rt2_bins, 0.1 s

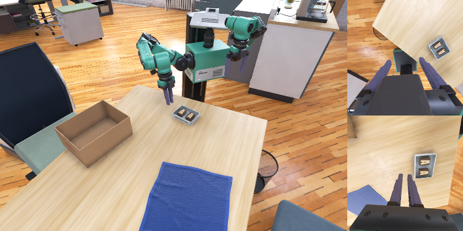R 371 -371 903, 7 11 -99, -41 91 7, 13. L 390 -27 1019, 0 0 -100, 0 -100 0, 80. Camera 1165 -629 1551, -70 25 -67, 33 94 0

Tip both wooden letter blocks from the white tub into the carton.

0 127 139 119 125 128 136 214 128 128 128 128 128 128 0
